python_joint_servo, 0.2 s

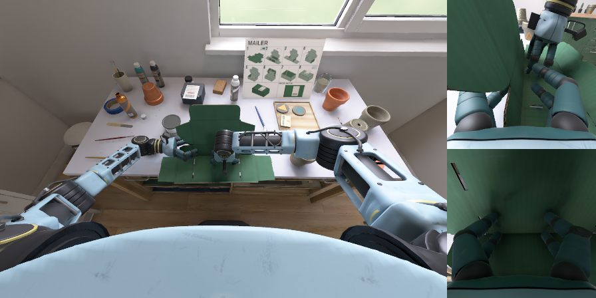R joints 64 16 -100 91 51 -73 -6, 428 2 771, 21 0 -98, -2 100 0, 70, tips 18 -44 131, 19 43 130, -19 43 131, -19 -43 131. L joints 25 41 -48 65 140 -68 -21, 461 136 818, 8 -98 -18, -100 -8 4, 38, tips 19 24 131, 19 -30 131, -19 -26 131, -19 24 131. Torso joints 711. Base. Head 1 59. Camera 117 2 1395, 51 1 -86, 1 -100 0
right.servo_j([1.119, 0.274, -1.739, 1.595, 0.895, -1.279, -0.113])
right.gripper.move(0.070)
right.move_thumb(0.018, -0.044, 0.131)
right.move_index(0.019, 0.043, 0.130)
right.move_middle(-0.019, 0.043, 0.131)
right.move_ring(-0.019, -0.043, 0.131)
left.servo_j([0.438, 0.709, -0.839, 1.128, 2.451, -1.189, -0.371])
left.gripper.move(0.038)
left.move_thumb(0.019, 0.024, 0.131)
left.move_index(0.019, -0.030, 0.131)
left.move_middle(-0.019, -0.026, 0.131)
left.move_ring(-0.019, 0.024, 0.131)
torso.move(0.711)
base.move(0.000, 0.000, 0.000)
head.move(0.013, 1.038)

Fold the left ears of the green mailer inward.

right.servo_j([1.105, 0.273, -1.755, 1.582, 0.868, -1.255, -0.107])
right.gripper.move(0.069)
right.move_thumb(0.019, -0.042, 0.131)
right.move_index(0.019, 0.044, 0.132)
left.servo_j([0.441, 0.708, -0.840, 1.127, 2.451, -1.190, -0.368])
left.move_thumb(0.019, 0.025, 0.131)
left.move_middle(-0.019, -0.025, 0.131)
left.move_ring(-0.019, 0.025, 0.131)
torso.move(0.710)
